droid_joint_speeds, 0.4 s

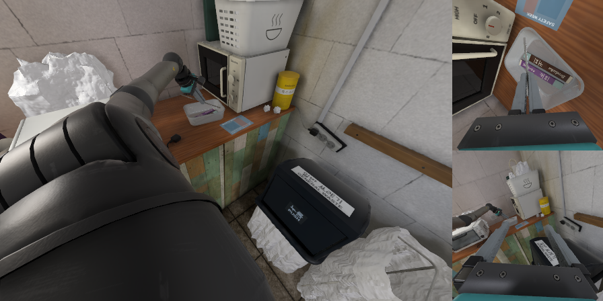R joints 14 50 -4 122 -65 50 -22, 395 -87 1096, 36 93 -7, 84 -35 -40, 80. L joints 16 71 8 48 -106 66 -101, 373 689 913, 51 16 -85, -70 -49 -51, 4. Torso joints 230. Camera 58 65 1280, 41 56 -72, 81 -59 0

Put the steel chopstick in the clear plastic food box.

[0.00, 0.00, 0.00, 0.00, 0.00, 0.00, 0.00, 0.00, 0.03, -0.12, -0.07, -0.13, -0.01, -0.14, -0.11, 1.00, 0.000]
